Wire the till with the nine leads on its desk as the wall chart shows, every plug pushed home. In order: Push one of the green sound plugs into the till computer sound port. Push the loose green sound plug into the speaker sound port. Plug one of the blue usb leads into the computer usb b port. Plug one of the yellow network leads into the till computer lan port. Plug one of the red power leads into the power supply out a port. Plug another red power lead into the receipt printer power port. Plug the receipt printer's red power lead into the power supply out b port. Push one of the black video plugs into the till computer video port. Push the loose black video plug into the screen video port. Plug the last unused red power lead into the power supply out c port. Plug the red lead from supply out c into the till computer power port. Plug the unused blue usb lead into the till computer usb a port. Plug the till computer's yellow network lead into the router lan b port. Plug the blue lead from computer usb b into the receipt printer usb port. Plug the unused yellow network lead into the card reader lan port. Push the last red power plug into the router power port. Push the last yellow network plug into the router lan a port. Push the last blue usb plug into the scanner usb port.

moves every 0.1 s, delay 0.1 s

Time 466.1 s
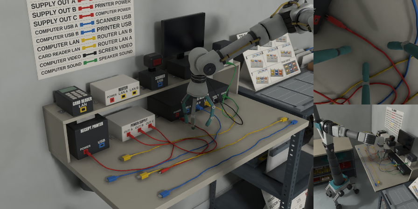C525 R537684598496600505568507427061t500460700i548528700m487508700e622569584

hold
hold
Rt500505500i496498500m504498500
Rt500517501i478487500m507496500
Rt500517501i482490502m507496500
Rt500517500i483490502
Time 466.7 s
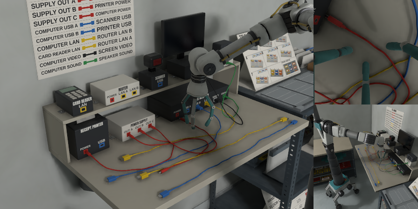C525 R537684598496600505568507427049t500467700i542524700m490506700e622569584

Rt500515499i484491501
Ri482490499
Ri481489498
Rt500501500
hold
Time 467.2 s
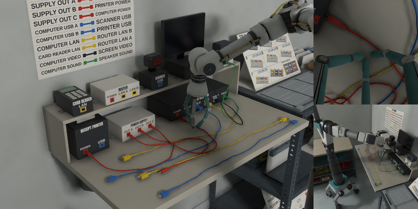C525 R537684598496600505568507427006t500489699i509505700m495503700e622569584

hold
hold
R500499502503500503500
R500499506507500507500
R501499510512500510500
R500499511514501513500
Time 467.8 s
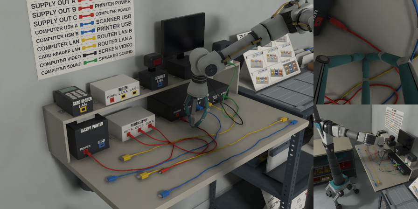C525 R537684599493599508568511427004t500489700i506503700m494503700e624569584

R499500512516501515500
R498500513516500516500
R499501513516500516500
R499501513516500515500
R499501511515500514500
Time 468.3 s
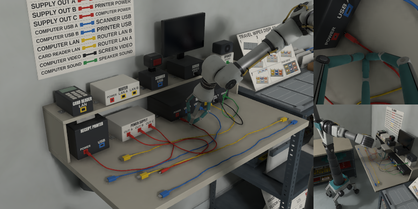C525 R535684608471590533561544434004t500489700i506503700m494503700e635572583

R498500510513500513500
R499501508510500510500
R499503505507500508500
R499505503e497503500
R499506502e493501501
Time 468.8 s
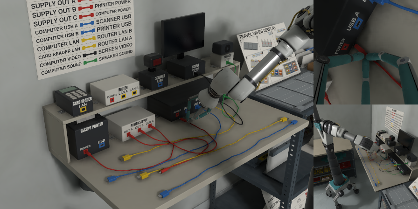C525 R533685613459578546552562442004t500489700i506503700m494503700e637574583

R498506501501500501500e492501501
R499507500e495504500
hold
hold
hold
